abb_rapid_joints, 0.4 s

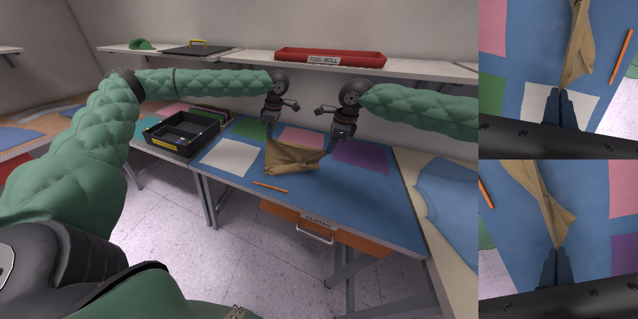R joints 96 38 -91 108 95 -91 -18, 730 -83 908, 0 1 -100, 100 -3 0, 2. L joints 99 44 -95 109 96 -89 -27, 735 158 909, 0 0 -100, -100 3 0, 2. Torso joints 517. Base. Camera 140 35 1284, 69 31 -66, 41 -91 0
T_ROB_R: MoveAbsJ [95.7,37.6,-90.8,108.4,94.5,-90.6,-17.7], vmax, fine, tool0;
T_ROB_R: g_MoveTo 1.9;
T_ROB_L: MoveAbsJ [98.7,44.3,-94.5,109.4,95.9,-89.2,-26.9], vmax, fine, tool0;
T_ROB_L: g_MoveTo 1.8;
Set_torso [516.7];
Set_base [0.0,0.0,0.0];

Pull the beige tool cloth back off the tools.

T_ROB_R: MoveAbsJ [95.7,37.7,-90.8,108.4,94.5,-90.6,-17.7], vmax, fine, tool0;
T_ROB_R: g_MoveTo 0.0;
T_ROB_L: MoveAbsJ [98.7,44.3,-94.6,109.4,95.9,-89.3,-26.8], vmax, fine, tool0;
T_ROB_L: g_MoveTo 0.0;
